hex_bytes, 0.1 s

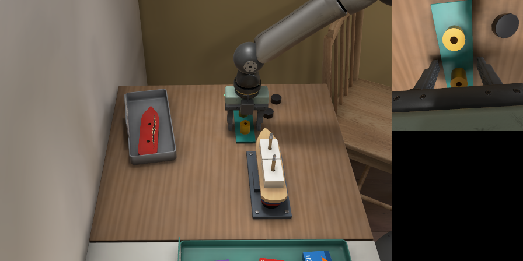R 117 915 980, 0 100 0, 100 0 -1, 66. Base. Camera 929, -1 69 72, 100 2 0

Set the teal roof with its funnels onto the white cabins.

800800800800800800BD0800800800
